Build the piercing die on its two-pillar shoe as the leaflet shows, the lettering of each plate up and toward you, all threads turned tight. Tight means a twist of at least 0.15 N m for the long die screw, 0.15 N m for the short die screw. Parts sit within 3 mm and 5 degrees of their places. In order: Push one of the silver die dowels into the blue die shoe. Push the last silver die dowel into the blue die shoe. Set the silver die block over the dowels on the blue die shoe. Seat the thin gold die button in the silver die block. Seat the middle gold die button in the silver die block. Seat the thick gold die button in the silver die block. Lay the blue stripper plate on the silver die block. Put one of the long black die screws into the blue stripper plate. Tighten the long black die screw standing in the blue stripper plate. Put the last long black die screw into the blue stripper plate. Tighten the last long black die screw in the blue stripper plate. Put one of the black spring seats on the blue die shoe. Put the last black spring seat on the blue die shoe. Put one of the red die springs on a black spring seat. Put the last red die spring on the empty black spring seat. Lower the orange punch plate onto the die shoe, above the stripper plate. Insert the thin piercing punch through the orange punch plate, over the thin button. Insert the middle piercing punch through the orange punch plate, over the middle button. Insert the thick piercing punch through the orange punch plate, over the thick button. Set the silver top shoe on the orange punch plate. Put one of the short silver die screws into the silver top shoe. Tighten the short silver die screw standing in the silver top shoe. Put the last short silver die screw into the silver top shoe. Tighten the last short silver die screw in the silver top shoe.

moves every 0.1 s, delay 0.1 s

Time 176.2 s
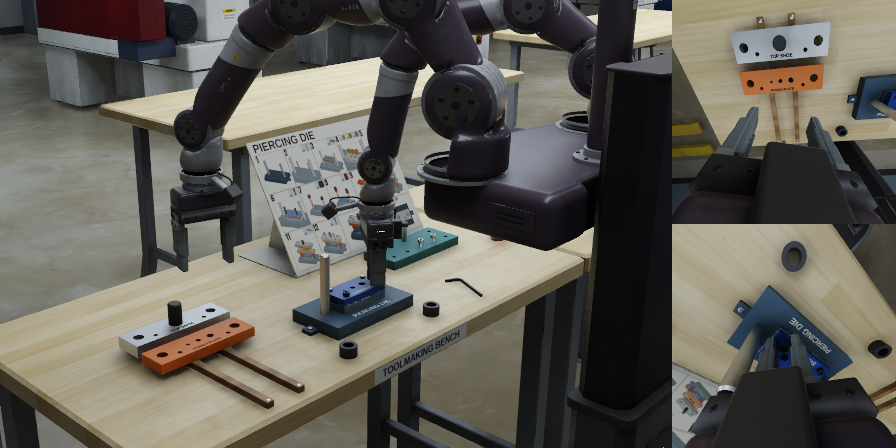C519 R515666649500600500509500400020e539544645 L443638601500600500587500549070e487529584

hold
hold
hold
hold
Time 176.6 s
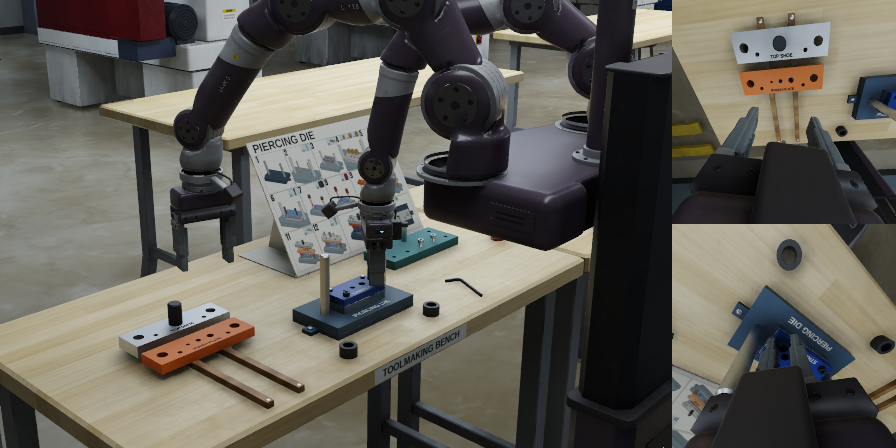C519 R515666649500600500507500400020e539544645 L443638601500600500587500549070e487529584

R501499501500475500500
R502499501500451500500
R502499500500442500500
R502499500500441500500
